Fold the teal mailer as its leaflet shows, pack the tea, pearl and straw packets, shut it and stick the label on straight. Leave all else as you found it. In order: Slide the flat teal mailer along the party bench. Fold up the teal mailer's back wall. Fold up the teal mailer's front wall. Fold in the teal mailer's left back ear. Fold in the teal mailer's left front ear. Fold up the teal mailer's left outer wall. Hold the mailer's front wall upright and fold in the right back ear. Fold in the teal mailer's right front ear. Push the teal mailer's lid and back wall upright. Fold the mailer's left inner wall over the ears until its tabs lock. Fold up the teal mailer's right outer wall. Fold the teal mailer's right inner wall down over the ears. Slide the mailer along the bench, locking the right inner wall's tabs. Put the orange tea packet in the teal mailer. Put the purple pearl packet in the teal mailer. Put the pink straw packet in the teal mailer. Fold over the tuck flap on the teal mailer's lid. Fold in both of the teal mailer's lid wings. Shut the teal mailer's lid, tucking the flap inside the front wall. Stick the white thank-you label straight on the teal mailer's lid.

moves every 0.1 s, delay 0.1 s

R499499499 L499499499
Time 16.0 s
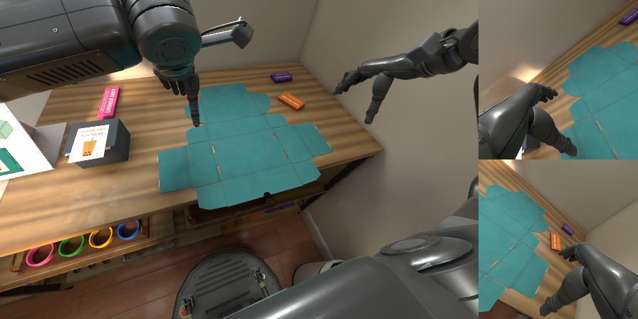C557 R578564338500600500468500595096t515488623i521606624m504606625r487607622l472604602e630566274 L477566333500600500533500405096t515512623i521394624m504394625r487393622l472396602e413530278 E481546

R499496498 L500496498e502502501
R500489498501500500500e500493499 L500489498501500500500e504504501
R500480497e500484498 L500479497e506502500
R500473497e501476497 L499473497e508498499
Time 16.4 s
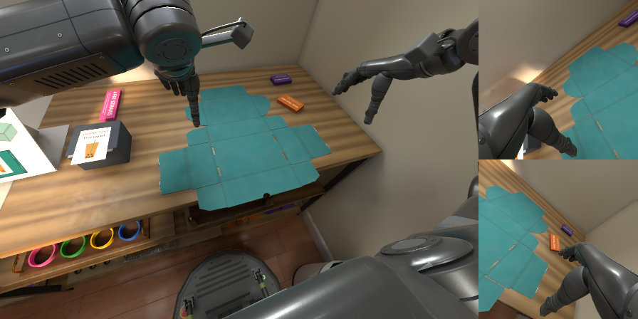C556 R578564340500600500467500595096t515488623i521606624m504606625r487607622l472604602e629566275 L477566334500600500533500405096t515512623i521394624m504394625r487393622l472396602e413534279 E481546

R500468498e503467496 L500469498e510494498
R499472499e503468495 L500474498e509492497
R499475499e503470494 L499476499e508489496
R499477499e502472494 L499477500e507488496
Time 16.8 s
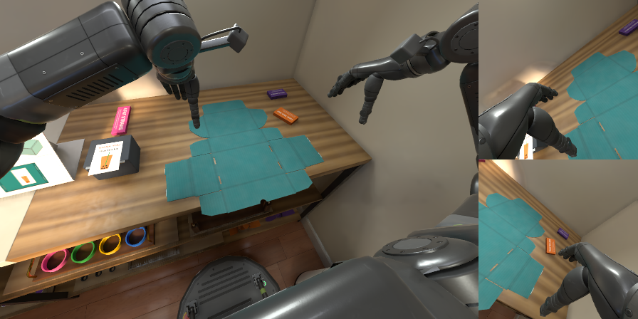C553 R576564346500600500467500594096t515488623i521606624m504606625r487607622l472604602e628566281 L475566339500600500533500406096t515512623i521394624m504394625r487393622l472396602e414543284 E481546

R499476500e502472495 L499477500e508489497
R499477500e502473495 L499478499e508490497
R499479499e502474495 L499480499e508491497
R499479499e502475495 L499480500e509492497
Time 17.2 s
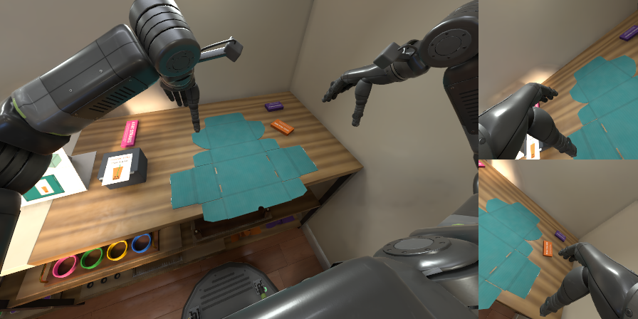C551 R574566351500600500467500594096t515488623i521606624m504606625r487607622l472604602e627564283 L473568344500600500533500406096t515512623i521394624m504394625r487393622l472396602e414549287 E481546

R499483500e500479497 L499484500500500500500e509496497
R498489501500500500500e499488499 Le509503499
R498497500
Le504507501
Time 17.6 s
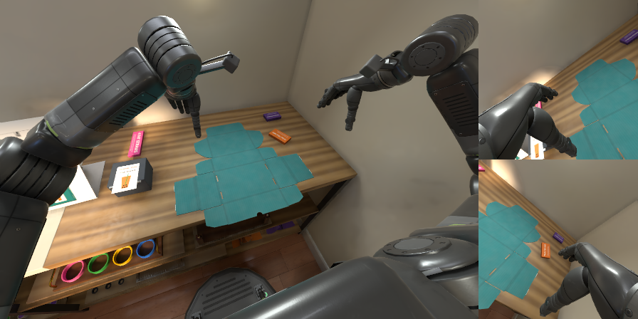C549 R572570355500600500467500594096t515488623i521606624m504606625r487607622l472604602e626564286 L471572348500600500533500406096t515512623i521394624m504394625r487393622l472396602e416556289 E481546

L499498500500500500500
hold
L499498498
hold
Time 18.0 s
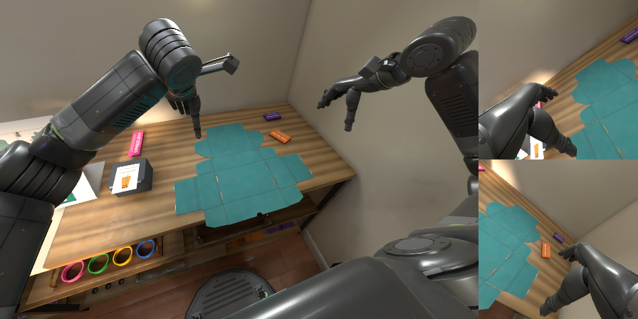C549 R572570355500600500467500594096t515488623i521606624m504606625r487607622l472604602e626564285 L471572348500600500533500406096t515512623i521394624m504394625r487393622l472396602e417558289 E481546

R500500500
R500506504500501500500e497509503
R500514509500502501500e494518505
R500522514500502501500e490528507
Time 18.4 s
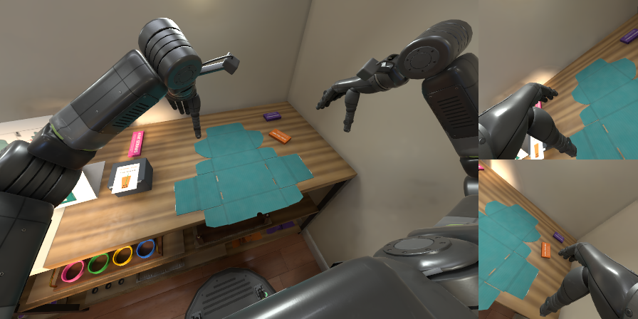C549 R572572356500600500468500595096t515488623i521606624m504606625r487607622l472604602e626565286 L471572348500600500533500406096t515512623i521394624m504394625r487393622l472396602e417558289 E481546

R498531517500503501500e485536509
R495539519499503500500e480543510
R491545519499504500500e474547510
R486548518499503500500e469548509
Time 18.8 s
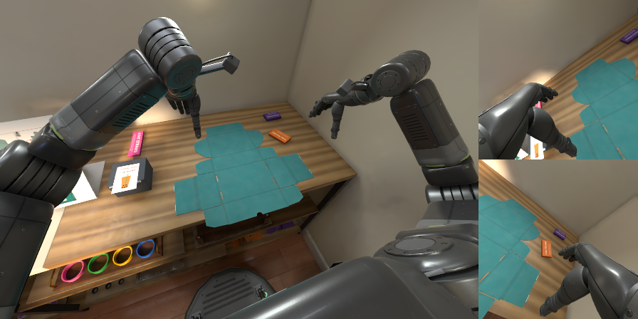C549 R571586363498600499472501596096t515488623i521606624m504606625r487607622l472604602e620579289 L471572348500600500533500406096t515512623i521394624m504394625r487393622l472396602e417558289 E481546

R481550515498503499500e465548508
R477549512497502499500e462545507
R473546509497502498500e460541505
R471540505498501498500e462534502
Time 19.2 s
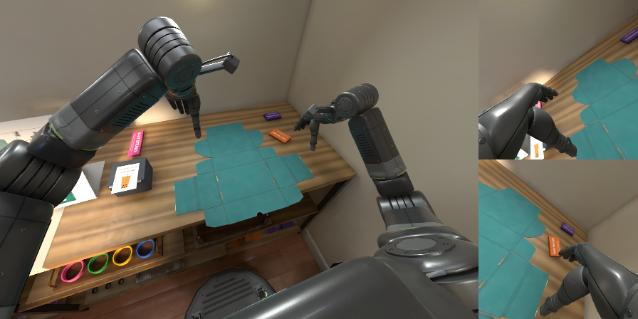C550 R564606369499600495475505597096t515488623i521606624m504606625r487607622l472604602e606598293 L471572348500600500533500406096t515512623i521394624m504394625r487393622l472396602e417558289 E481546

R472533502498500498500e465528501
R476526500498500498500e471521500
R481518500499500498500e478515500
R488510499e487509500
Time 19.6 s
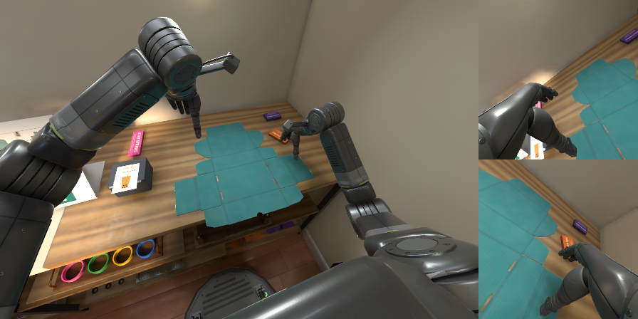C550 R553620370501600492476508597096t515488623i521606624m504606625r487607622l472604602e592610294 L471572348500600500533500406096t515512623i521394624m504394625r487393622l472396602e417558289 E481546

R494504499e494504500
hold
hold
hold
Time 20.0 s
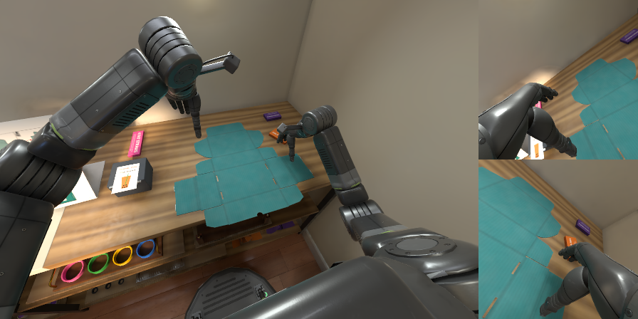C550 R551622371502600492476508597096t515488623i521606624m504606625r487607622l472604602e589613293 L472572348500600500533500406096t515512623i521394624m504394625r487393622l472396602e417558289 E481546

hold
hold
R500498498
R499497497
R499497498
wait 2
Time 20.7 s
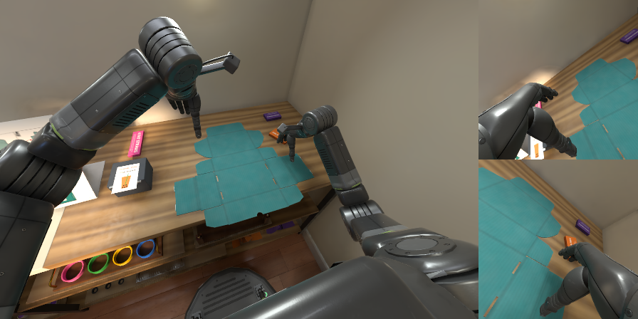C550 R551622370502600492476508597096t515488623i521606624m504606625r487607622l472604602e589613293 L471572348500600500533500406096t515512623i521394624m504394625r487393622l472396602e417558289 E481546

hold
L499499499
L497503500
L493511501499501499500e497514497
L488522502498503498500e494526494
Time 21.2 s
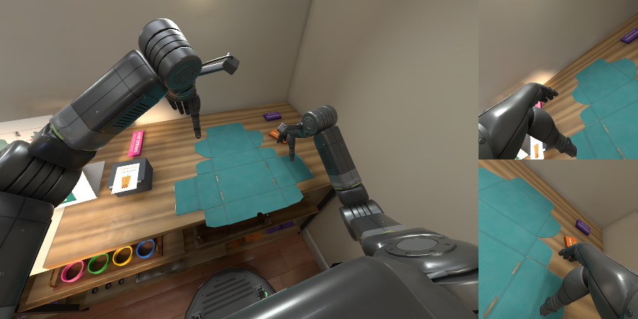C550 R551622370502600492476508597096t515488623i521606624m504606625r487607622l472604602e589613293 L471573348500600500533500406096t515512623i521394624m504394625r487393622l472396602e417558289 E481546

L483533503498504497500e491537490
L478542502498503497500e489543486
L474549500498503497500e489550480
L471553497498503498500e489552475
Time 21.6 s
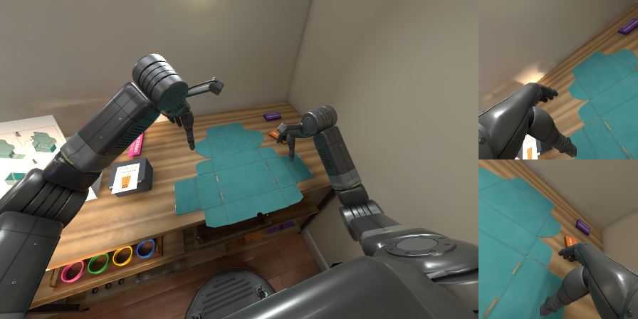C550 R551622370502600492476508597096t515488623i521606624m504606625r487607622l472604602e589613293 L464587350504600496529495404096t515512623i521394624m504394625r487393622l472396602e414571285 E481546

L470555494498503499500e491551472
L471553490498502501500e492546470
L473547488498501502500e494539471
L477538488499501502500e496530475
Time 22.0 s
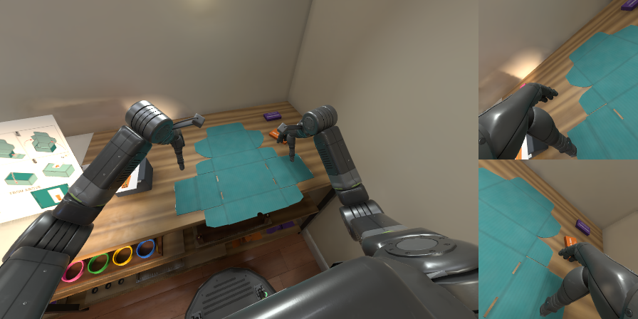C550 R551622370502600492476508597096t515488623i521606624m504606625r487607622l472604602e589613293 L452609347504600493525492404096t515512623i521394624m504394625r487393622l472396602e410592274 E481546

L483527490499501502500e497521481
L490515494e499511489
L496505497
hold
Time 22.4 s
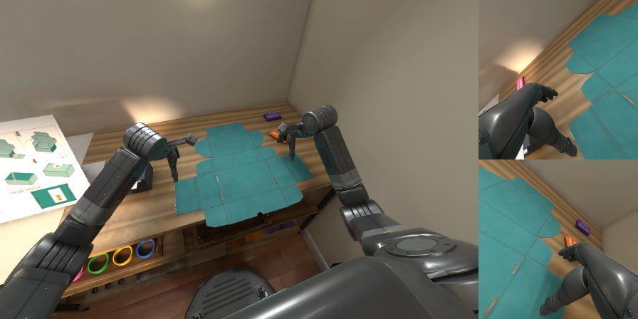C549 R551622371502600492476508597096t515488623i521606624m504606625r487607622l472604602e589613294 L447619344502600492524491403096t515512623i521394624m504394625r487393622l472396602e409601266 E481546

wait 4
L500498498
hold
L499498498
L499498498
hold
hold
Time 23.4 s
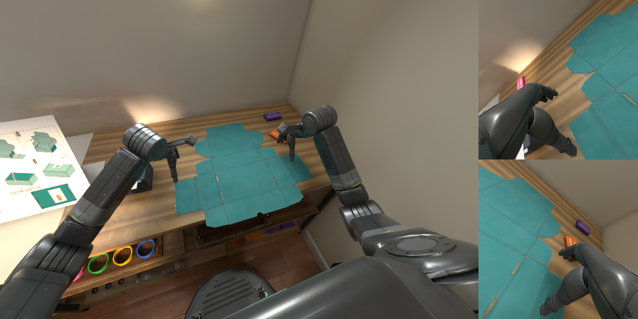C549 R551622371502600492476508597096t515488623i521606624m504606625r487607622l472604602e589613294 L446619344502600492524491403096t515512623i521394624m504394625r487393622l472396602e408601266 E481546

hold
B499499501
B499498501
R500498498 B498497502
B497495503
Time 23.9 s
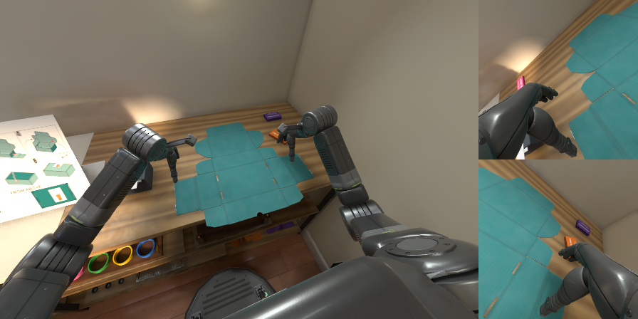C549 R551622370502600492476508597096t515488623i521606624m504606625r487607622l472604602e589613294 L446619344502600492524491403096t515512623i521394624m504394625r487393622l472396602e408601266 E481546

B496494504
B495493505
B495492505
B494491506
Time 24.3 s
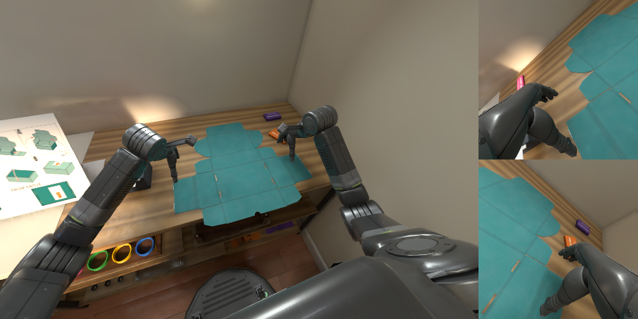C549 R552622370502600492476508597096t515488623i521606624m504606625r487607622l472604602e589613293 L446619344502600492524491403096t515512623i521394624m504394625r487393622l472396602e408601266 E481546

B494491506
B494491506
B494491506
B494492506
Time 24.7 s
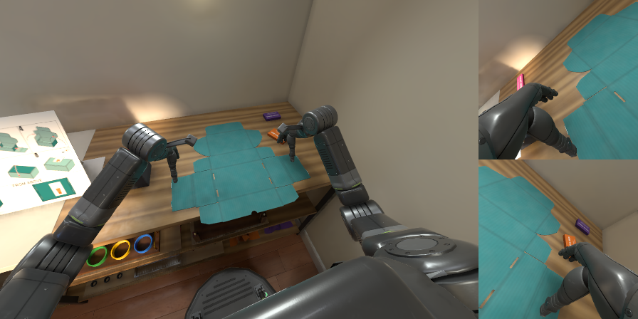C549 R551622370502600492476508597096t515488623i521606624m504606625r487607622l472604602e588613294 L446619344502600492524491403096t515512623i521394624m504394625r487393622l472396602e408601266 E481546

B495492505
B496493504
B496494504
B497495504
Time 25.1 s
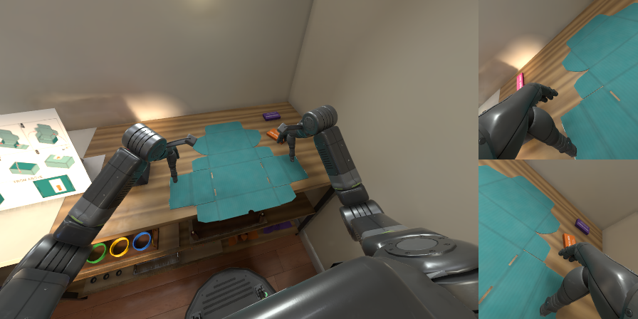C549 R551622370502600492476508597096t515488623i521606624m504606625r487607622l472604602e588613294 L446619344502600492524491403096t515512623i521394624m504394625r487393622l472396602e408601266 E481546

B498496503
B498498501
hold
hold
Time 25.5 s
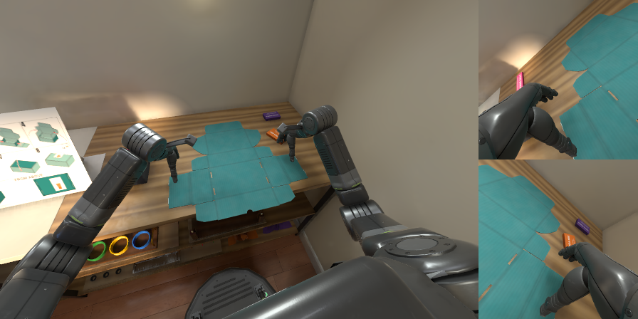C550 R551622370502600492476508597096t515488623i521606624m504606625r487607622l472604602e589613293 L446619344502600492524491403096t515512623i521394624m504394625r487393622l472396602e408601266 E481546

hold
hold
hold
hold
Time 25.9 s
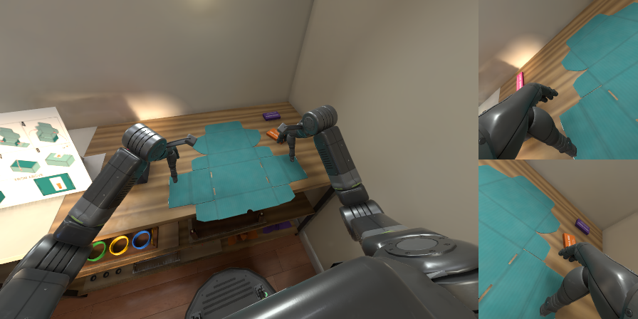C549 R551622370502600492476508597096t515488623i521606624m504606625r487607622l472604602e589613293 L446619344502600492524491403096t515512623i521394624m504394625r487393622l472396602e408601266 E481546

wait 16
E502500
E519501
E548503
E577506
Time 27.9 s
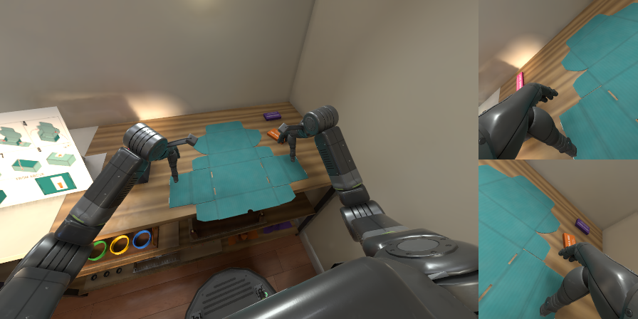C550 R554622370502600492477508597096t515488623i521606624m504606625r487607622l472604602e590613292 L448619345502600492523491403096t515512623i521394624m504394625r487393622l472396602e409601267 E482546

E592507
E583506
E555504
hold
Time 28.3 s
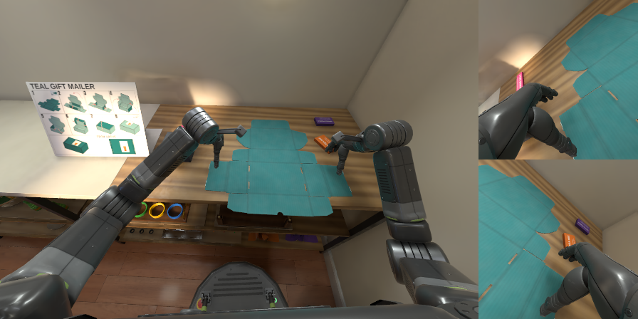C551 R596621346499600492510508599096t515488623i521606624m504606625r487607622l472604602e605612261 L488619356499600491490491401096t515512623i521394624m504394625r487393622l472396602e426601296 E500548

hold
hold
hold
hold
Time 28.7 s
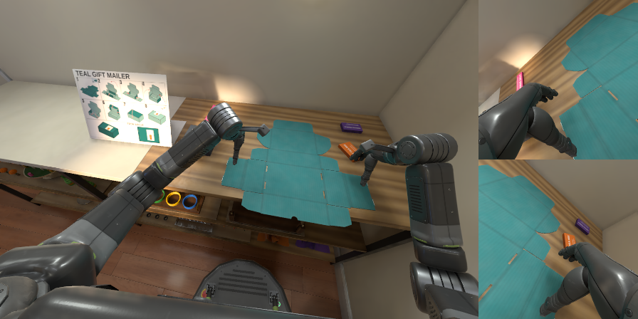C551 R607621336498600492520508598096t515488623i521606624m504606625r487607622l472604602e608612251 L500618357498600492481491402096t515512623i521394624m504394625r487393622l472396602e433601303 E506548

hold
R499515498 L499517497
R500530497 L499534496
R500535497499499500500 L499542495
R500526498 L499533497500499500500
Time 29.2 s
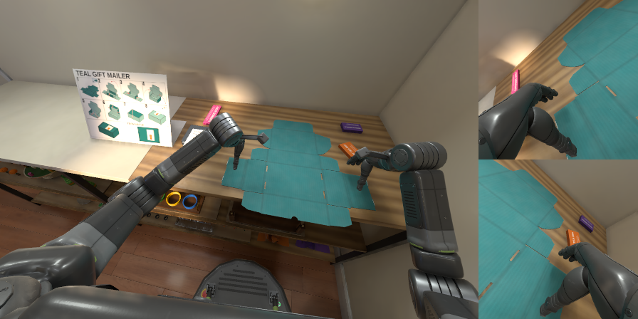C551 R607629336498600491519509598096t515488623i521606624m504606625r487607622l472604602e607614248 L500627356498600491481491402096t515512623i521394624m504394625r487393622l472396602e432604300 E506548

R499520499 L499525497
R498514499 L499516498
L499507499
R499501499
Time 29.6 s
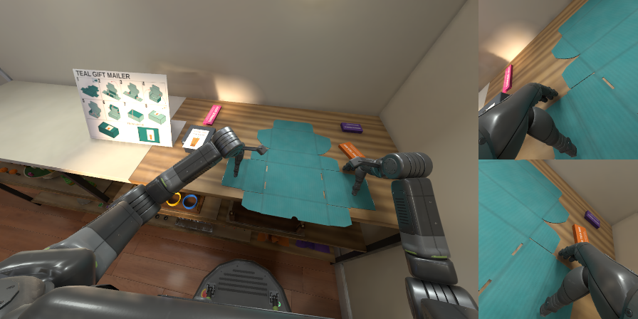C551 R607637336498600491519509598096t515488623i521606624m504606625r487607622l472604602e605616244 L500637356498600491482491402096t515512623i521394624m504394625r487393622l472396602e431608296 E506548

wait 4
R499500500 L499501500
hold
R499500500500500500500
hold
Lm500499500
hold
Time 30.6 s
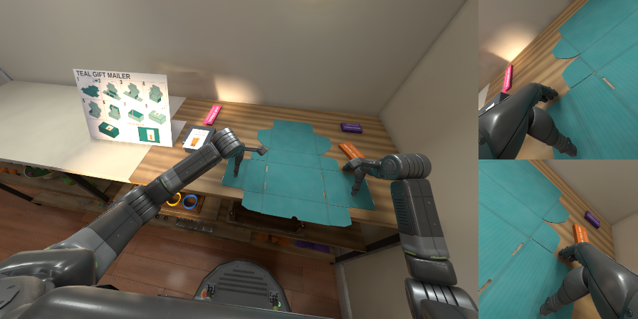C551 R607637336499600492519508598096t515488623i521606624m504606625r487607622l472604602e605617244 L500637356498600492482492402096t515512623i521394624m504394625r487393622l472396602e431608297 E506548

R499500497 L498502497
R497502491 L497503491m499498500
R492503485 L491504484
R483502479 L483503477m499502501
R475502475m500495502 L475503473m499506502
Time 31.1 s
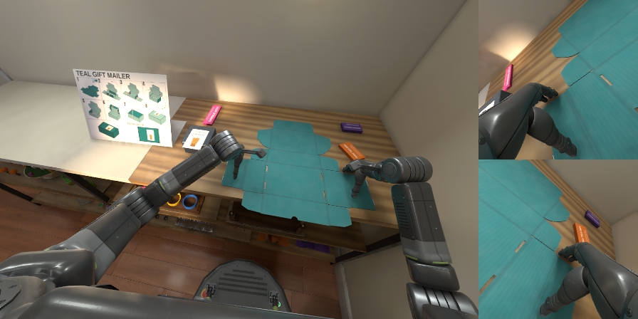C551 R606638333499600493519508598096t515488623i521606624m504611624r487607622l472604602e605617241 L499637353498600493481492402096t515512623i521394624m504388624r487393622l472396602e429609295 E506548

R470502473m500494502 L470502471m499507502
R472502474498499501500m501493502 L472502473498499500500m499508502e470501483
R480502478m501492502 L480503477m499508502
R489498486 L490499486m500508502
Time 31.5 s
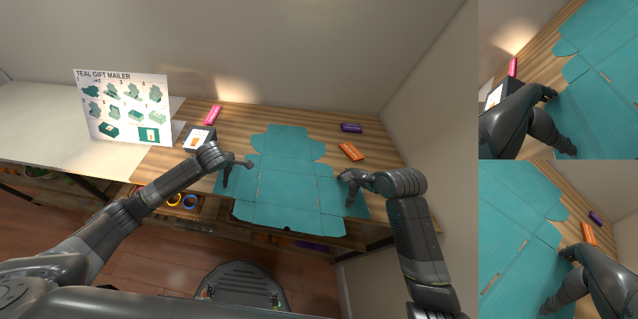C551 R596638324499600493519507598096t515488623i521606624m503610625r487607622l472604602e602620233 L489637343499600493482493402096t515512623i521394624m504390625r487393622l472396602e418611288 E506548

R496492496m501493501 L496493496m500508502
R499482502 L499483502
R500471502m501500500 L500471502m500501500
R499472499m500504499 L500471498m500497499
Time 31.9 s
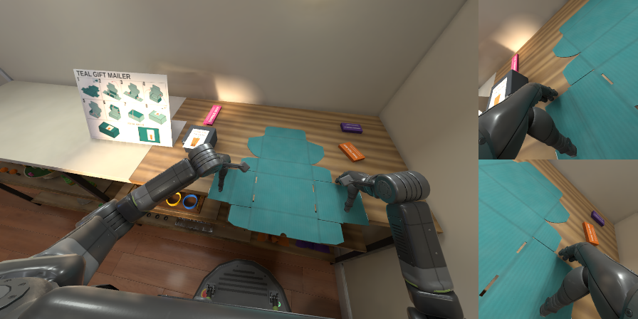C551 R594635321498600492518509598096t515488623i521606624m504602626r487607622l472604602e602620233 L487635340499600492482492402096t515512623i521394624m504398627r487393622l472396602e416610287 E506548

R499484498 L499483498m500496499
hold
hold
R500499500
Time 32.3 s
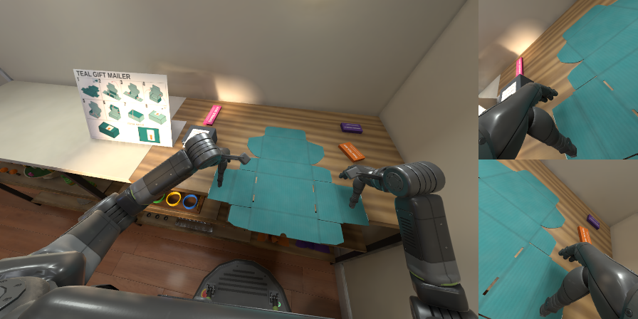C551 R594627320498600491518509598096t515488623i521606624m504606625r487607622l472604602e604619236 L487627340499600491482491402096t515512623i521394624m504394626r487393622l472396602e417608290 E506548

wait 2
Rt500513501i502509496m500486500r500491501l500490505
Rt499522503i502507497m499483501r499483503l497487506
Rt499537502i503507497m499486502r497483503l496485506
Rt500538498i502507496m499483498r497483501l497484505
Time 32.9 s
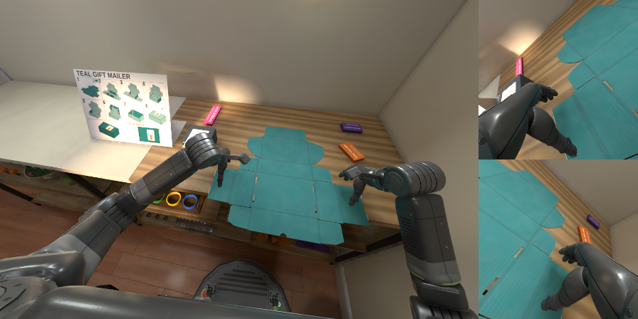C551 R594627320498600491518509598088t515499625i522610622m504595625r487598623l471596607e604618236 L487627340498600491482491402096t515512623i521394624m504394626r487393622l472396602e417608290 E506548

Rt503540492m501483498r499483500l498484503
Rt506538485i501507496m501484497r501483499l500484502
Rt507535479m501485495r502484497l502485501
Rt508530476i500507496m501485494r502484496l504486499
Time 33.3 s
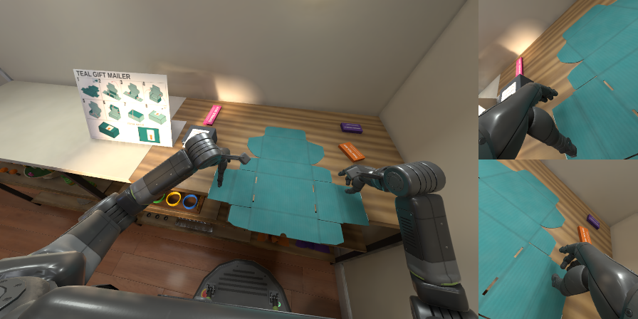C551 R594627320498600491518509598031t517548619i524614621m504575624r485576624l467576611e604618236 L487627340498600491482491402096t515512623i521394624m504394626r487393622l472396602e417608290 E506548

Rt507524475i500507496m501485493r502484495l505486498
Ri500507496m500486492r502485494l506487497
Ri501507496m500487492r502486493l505487496
Ri501506496m500488491r502486492l505488495
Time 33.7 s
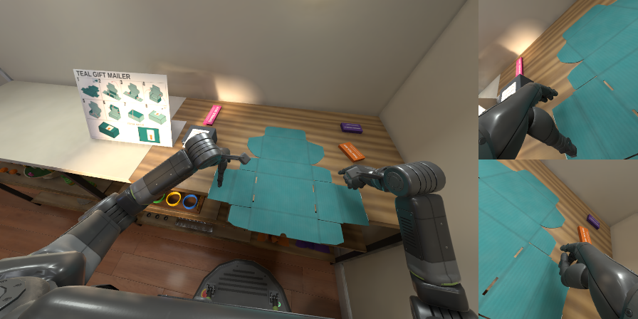C551 R594627320498600491518509598000t526581590i524619618m505556615r488555618l473558610e604618236 L487627340498600491482491402096t515512623i521394624m504394626r487393622l472396602e417608290 E506548

Ri501506495m500489490r501487491l505488494
Rt504500500i501506496m500490490r501488490l503488494 Lt505497501i500498499m500499500
Rm500491489r501489490l505489493 Lt533476502i501491496m500491499r500497499
Rt505500499i500506495m501492489r502490489l507490493 Lt556446489i503475486m500478494r499488496l498496497
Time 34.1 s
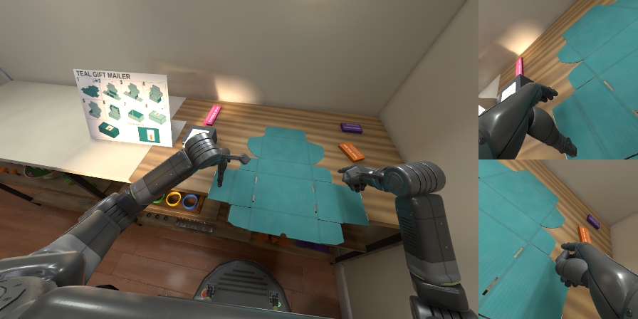C551 R594627320498600491518509598000t528583587i525624615m505541603r490538607l475544604e604618236 L487627340498600491482491402096t516512623i521394624m504394626r487393622l472396602e417608290 E506548

Rt505499499i500506495m500493488r502491488l508492492 Lt552420469i505465476m501468488r497476488l494493495
Rt505499499i500506495m500494488r501492488l508497495 Lt516413454i505472477m501469484r496473484l491487489
Rt498499501m500495488r501494489l506498495 Lt487435462m501476483r497481487l491485486
Rt494500501i501506495m500498491r500497491l504498496 Lm500487489r498490492l494489489
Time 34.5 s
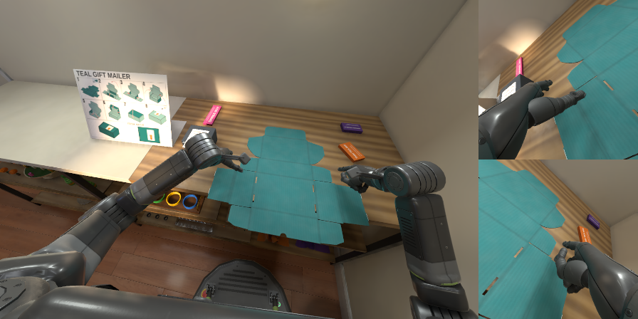C551 R594627320498600491518509598000t535583586i525630610m505531588r492526593l481531595e604618236 L487627340498600491482491402055t580432596i526362604m504361614r485370611l467391599e417608290 E506548

Ri501506495m500500493r500499493l504499496 Lt486487493m500493493r499491491
Rt496501501i501505495m500502495r500500494l504500496 Lt492495498l498496495
R502498501501496500500t497501500i501505494m500502495r500500494l504500496 L508501493503500499500l498495494
R508498503501489500500i500505495m500502496r500501495l504500496 L524504481508500499500
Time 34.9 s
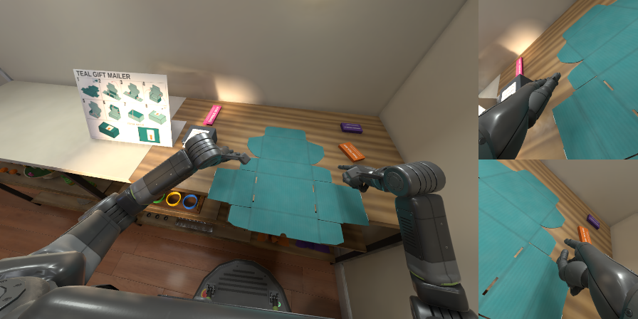C551 R594627320498600491518509598000t529583587i526636605m505530577r492524583l482529591e604618236 L487627340498600491482491402029t558397575i527360601m504347602r483356599l462382591e417608290 E506548

R514497504501484500500i500505495m500502496r500501495l504499495 L537506470512500498500t501500500
R517497504501482500500t499500500i500505494m500503496r499501495l504499495 L542506466513500498500
R516497504501482500500i501505494m500503496r499501495l504499495 L542506466513500497500e526517491
R515497505501482500500i501505494m500503496r499502495l503500495 L542506467514501497500t499500500i500497496
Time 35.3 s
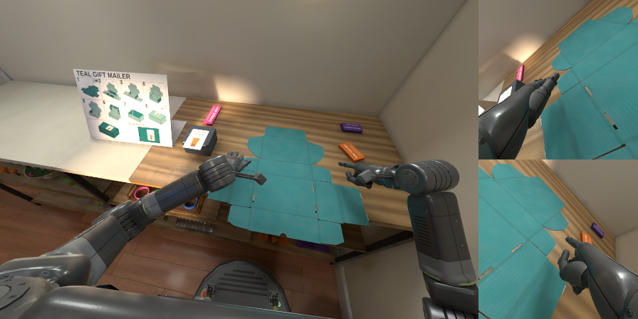C551 R598627322500600492499508600000t527584587i526641600m505533572r492525576l483528586e609615235 L499630331501600505482505402028t558397575i527360601m504347602r483355597l460379588e424614287 E506548

R514497505501482500500m500503496r499502496l503500495 L540509470513501497500t498499500
R515496505501482500500m500503497r499502496l503500495 L540512472512500498500
R515497504501482500500m500503497r500502496l502500495 L540518475512500498500t499499500e531513487
R515497505501482500500i500499500m500503497r500503496l502500495 L541521478511500498500e531511487
